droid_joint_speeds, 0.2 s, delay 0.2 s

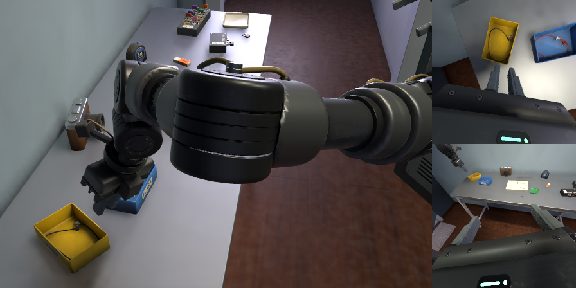R joints 77 46 -39 141 -62 1 -73, 423 -83 308, 28 87 -42, 96 -24 13, 110. L joints 35 119 -52 117 -55 -5 -56, 286 699 133, 26 31 -92, 42 -89 -18, 18. Torso joints 625. Camera -326 758 729, 72 -33 -62, -41 -91 0

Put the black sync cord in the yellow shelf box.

[0.01, -0.01, -0.01, -0.01, -0.01, -0.01, 0.00, 0.00, 0.00, 0.19, 0.22, 0.18, -0.14, 0.17, 0.16, 0.27, 0.000]
